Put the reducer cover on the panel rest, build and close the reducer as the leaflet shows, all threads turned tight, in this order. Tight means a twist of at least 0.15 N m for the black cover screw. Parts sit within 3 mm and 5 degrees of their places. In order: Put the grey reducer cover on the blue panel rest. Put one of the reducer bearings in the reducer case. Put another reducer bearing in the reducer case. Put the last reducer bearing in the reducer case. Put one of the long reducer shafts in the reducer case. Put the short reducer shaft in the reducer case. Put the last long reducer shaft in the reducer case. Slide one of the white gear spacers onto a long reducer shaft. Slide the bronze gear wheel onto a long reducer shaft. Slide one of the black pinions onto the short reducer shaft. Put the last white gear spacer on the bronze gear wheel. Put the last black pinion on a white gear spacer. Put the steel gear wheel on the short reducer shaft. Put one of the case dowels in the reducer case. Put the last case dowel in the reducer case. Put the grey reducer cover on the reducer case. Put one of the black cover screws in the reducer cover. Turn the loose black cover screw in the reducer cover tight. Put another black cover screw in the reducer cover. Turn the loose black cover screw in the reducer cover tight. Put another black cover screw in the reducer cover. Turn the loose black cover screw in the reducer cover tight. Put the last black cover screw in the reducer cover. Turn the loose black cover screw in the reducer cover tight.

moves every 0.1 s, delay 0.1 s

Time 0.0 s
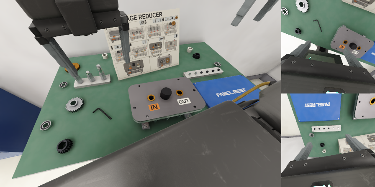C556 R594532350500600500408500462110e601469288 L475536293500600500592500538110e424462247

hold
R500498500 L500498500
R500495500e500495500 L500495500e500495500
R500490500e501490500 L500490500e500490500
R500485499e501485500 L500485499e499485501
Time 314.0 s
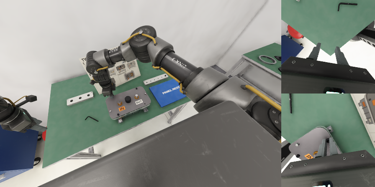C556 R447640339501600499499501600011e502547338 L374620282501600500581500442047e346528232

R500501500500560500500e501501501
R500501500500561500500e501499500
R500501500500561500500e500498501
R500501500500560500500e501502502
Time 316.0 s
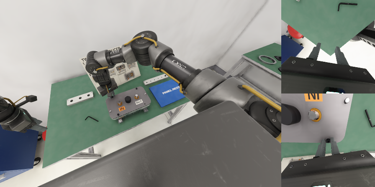C556 R447641339501600501421501439021e503551339 L374620282501600500581500442047e346528232

R500499500500496500500
R500499500500476500500
R500500500500453500500
R500499500500440500500e498484500
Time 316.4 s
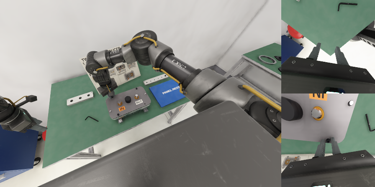C556 R447641339500600501435501424020e503550339 L374620282501600500581500442047e346528232

R500499500500438500500
R500499499500439500500e497482498
R500500500500439500500
R501500500500438500500e495482495
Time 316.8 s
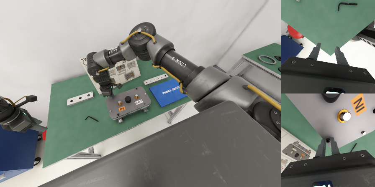C556 R447641339500600501516501401018e502545338 L374620282501600500581500442047e346529232

R500500500500438500500e495488495
R500499500500439500500
R500499500500438500500e499498499
R501499500500439500500e500501500
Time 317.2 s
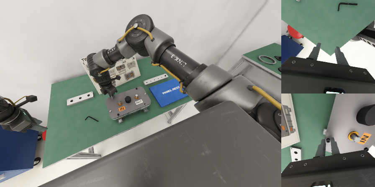C556 R447641339499600500586501449018e500539336 L374620282501600500581500442047e346528232

R501500500500439500500e501503501
R501500500500438500500e500500500
R500500500500438500500e500499500
R500500500500439500500e500500500
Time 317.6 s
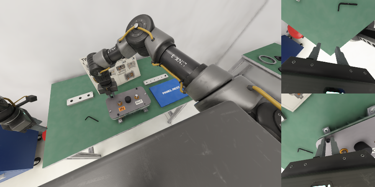C556 R447641339500600499594501534018e501539336 L374620282501600500581500442047e346528232

R500500500500439500500e500500500
R500500500500439500500e501502501
R500499500500439500500e500500500
R501500500500438500500e500500500
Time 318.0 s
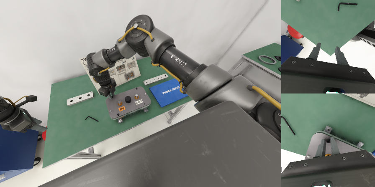C556 R447640339500600499535501594018e500539336 L374620282501600500581500442047e346528232

R500499500500438500500e500500500
R500500500500438500500e500500500
R500500500500439500500e500500500
R500500500500438500500e500499500
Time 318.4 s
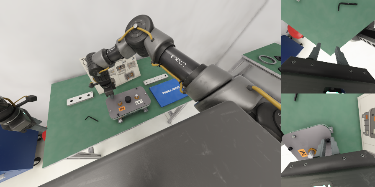C556 R447640339501600500451501587018e500539336 L374620282501600500581500442047e346528232

R500500500500442500482e501501501
R500500500500462500500
R501500500500485500500
hold
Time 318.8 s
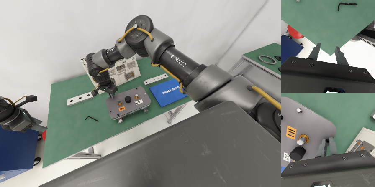C556 R447640339501600500409500541011e500539336 L374620282501600500581500442047e346528232

R500500500500504500500
R500500500500525500500
R500500500500547500500
R500500500500559500500
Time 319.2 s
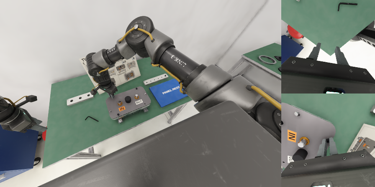C556 R447640339501600500418500558011e500540336 L374620282501600500581500442047e346528232

R500500500500561500500
R500500500500562500500
R500500500500561500500e503510502
R500500500500562500500
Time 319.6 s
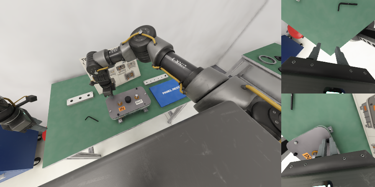C556 R447640339501600500491500600011e502546338 L374620282501600500581500442047e346528232

R500500500500561500500e501504502
R500500500500562500500e501498502
R500500500500562500500e501497501 Le500501501
R500500500500561500500e501501501
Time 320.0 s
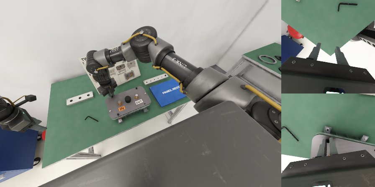C556 R447639339500600499571500570011e503546339 L374618282501600500581500442047e346527232

R500500499500561500500e500500501
R500500499500562500500e500501501
R500500499500561500500e500501501
R500500500500561500500e499498501
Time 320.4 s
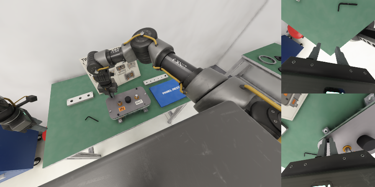C556 R447641339500600500600500491011e503548339 L374620282501600500581500442047e346529232

R500500500500561500500e499497500
R500500500500562500500e500500500
R500500500500561500500e500502501
R500500500500561500500e499501501
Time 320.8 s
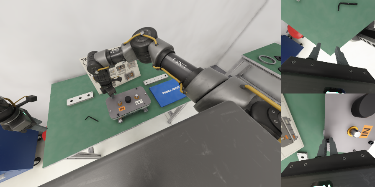C556 R447641339500600500558500418011e503548339 L374620282501600500581500442047e346529232

R500500500500562500500e499501500
R499500500500562500500e498499499
R499500500500562500500e498500499
R500500500500562500500e499499500
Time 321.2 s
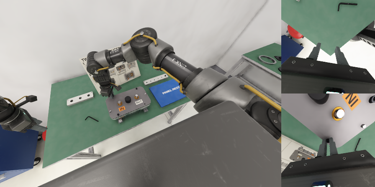C556 R447640339500600500474500404011e503548339 L374620282500600500581500442047e346528232

R500500500500557500500
R500500500501537500500
hold
R500500500500502500500
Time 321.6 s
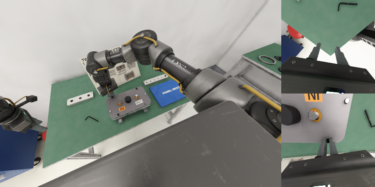C556 R447641339500600501421501439011e503550339 L374620281501600500581500442047e346529232

hold
hold
R500500500500500500510
R500500500500500500507
hold
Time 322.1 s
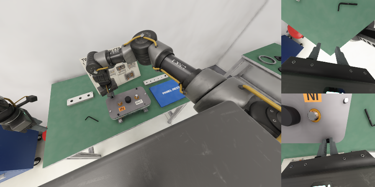C556 R447641339500600501420501440019e503550339 L374620282501600500581500442047e346529232

R500500500
R500500500500496500500
R500500500500476500500
R500499500500454500500e497485499
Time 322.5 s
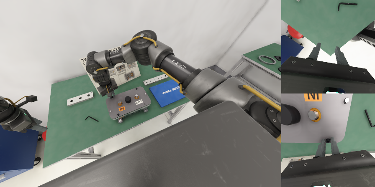C556 R447641339501600501423501436018e503550339 L374620282501600500581500442047e346529232

R500499500500441500500
R500499500500438500500
R500500500500438500500
R501500500500439500500e495483495
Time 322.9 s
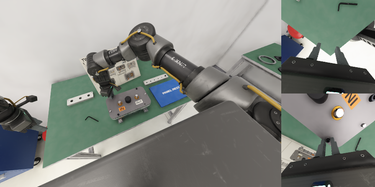C556 R447641339500600501495501400018e502544338 L374620282501600500581500442047e346529232

R501500500500439500500
R500499500500439500500e499490498
R500499500499439500500e502498501
R500500500499439500500e501501501
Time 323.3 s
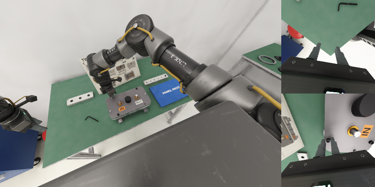C556 R447640339499600500573501432018e500538336 L374620282501600500581500442047e346529232

R500500500500438500500e501501501
R500500500500438500500e500499500
R501500500500439500500e500500500
R500499500500438501500e501502501
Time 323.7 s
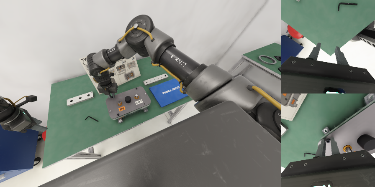C556 R447641339500600499599500512018e500539336 L374620281501600500581500442047e346529232

R500500499500438501500e501501501
R501500500500439500500e500500500
R501500500500439500500e499499499
R500500500500439500500e500500500
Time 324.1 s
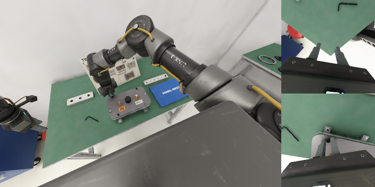C556 R447641339500600499554501584018e500539336 L374620281501600500581500442047e346529232

R500500500500439500500e500500500
R500500500500439500500e500500500
R500500500500438500500e500499500
R500499500500438500500e500499500
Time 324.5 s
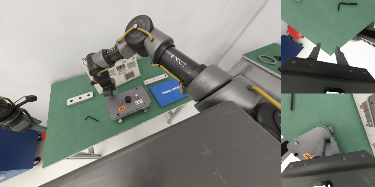C556 R447640339501600499482501598018e500539336 L374620282501600500581500442047e346529232

R500500500500438500500e501500501
R500500500500442500482
R500500500500463500500
R501500500500485500500
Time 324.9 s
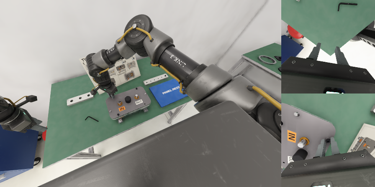C556 R447641339501600500410501544013e499538335 L374620281501600500581500442047e346529232

R500500500
R500500500500504500500
R500500500500525500500
R500500500500547500500
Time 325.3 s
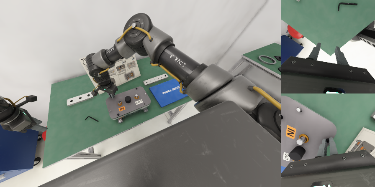C556 R447641339501600500410501543011e499537335 L374620282501600500581500442047e346529232

R500500500500559500500
R500500500500561500500
R500500500500561500500
R500500500500561501500
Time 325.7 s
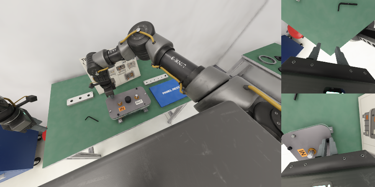C556 R447641339501600500470501595011e501543337 L374620282501600500581500442047e346529232

R500500500500561501500e506511505
R500500500500561500500e502506502
R500500500500561500500e501502501
R500500500500561500500e501499501
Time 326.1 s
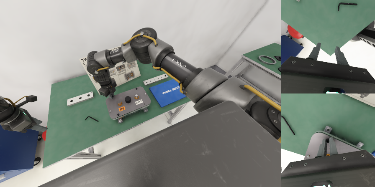C556 R447641339500600499554501584011e503548339 L374620282501600500581500442047e346529232

R499500500500561500500e500500500
R500500500500561500500e501500500
R500500500500561500500e500500501
R500500500500561500500e500500501
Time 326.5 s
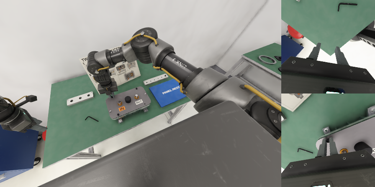C556 R447641339499600500599501513011e504548339 L374620282501600500581500442047e346529232

R500500500500561500500e500501501
R500500500500562500500e500499499
R500500500500562500500e499501500
R500500500500562500500e500501499
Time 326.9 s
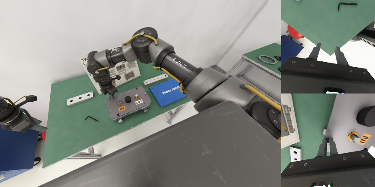C556 R447641339499600500574501432011e504548339 L374620282501600500581500442047e346529232

R500500500500561500500e498499500
R500500500500562500500e498498499
R500500500500561500500e498500500
R500500500500562500500e498499499
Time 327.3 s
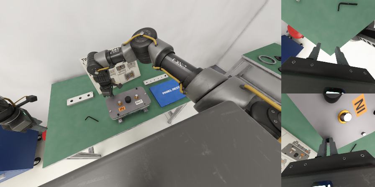C556 R447641339500600501496501400011e503548339 L374620282501600500581500442047e346529232

R500500500500561500500
R500500500500558500500e501508500
R500500500500537500500
R500500500500515500500
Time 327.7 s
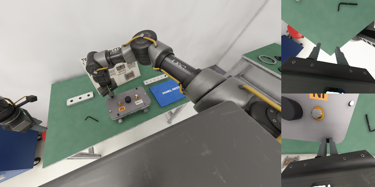C556 R447641339501600501424501435011e503550339 L374620282501600500581500442047e346529232

hold
hold
R500500500500500500510
R500500500500500500507
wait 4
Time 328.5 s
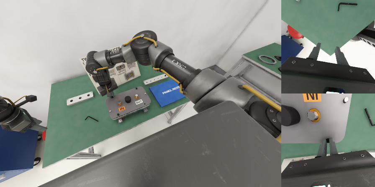C556 R447641339501600501420501440011e503550339 L374620282501600500581500442047e346529232

hold
hold
R501500500500496500500
R501500500500475500500
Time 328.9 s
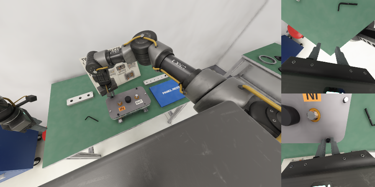C556 R447641339501600501420501440018e503550339 L374620282501600500581500442047e346529232

R500500500500453500500
R500500500500441500500e497484499
R500499500500439500500
R500499500500439500500
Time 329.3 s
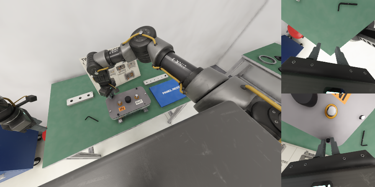C556 R447641339500600501473501404018e503547338 L374620282501600500581500442047e346529232

R500500499500438500500e497483497
R500500500500439500500
R501500500500439500500e496489496
R500499499500439500500e499495499
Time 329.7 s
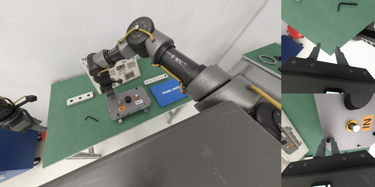C556 R447641339500600501547501412018e501540337 L374620282501600500581500442047e346529232

R500499500500438500500
R500500500500438500500e500499500
R500500500500439500500e501503501
R501500500500438500500e501503501
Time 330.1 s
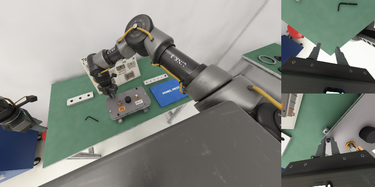C556 R447641339499600500600501490018e500538336 L374620282501600500581500442047e346529232

R501499501500439500500e500500500
R501500500500439500500e500500500
R500500499500438500500e500500500
R500500500500438500500e500500500
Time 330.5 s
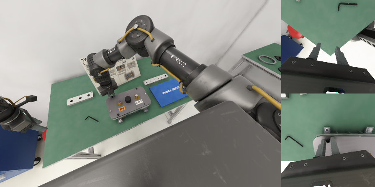C556 R447641339500600499572500570018e500539336 L374620282501600500581500442047e346529232

R500499500500438500500e500500500
R501500500500438500500e500501500
R500500500500439500500e500500500
R500500500500439500500e500500500
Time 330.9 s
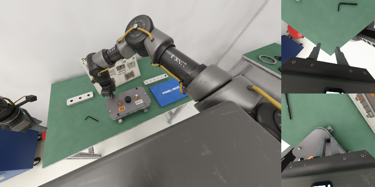C556 R447640339500600500492500600018e500539336 L374620282501600500581500442047e346528232

R500500500500438500500e500500500
R500500500500439500500e501501501
R500500500500443500482e500499500
R500500500500463500500
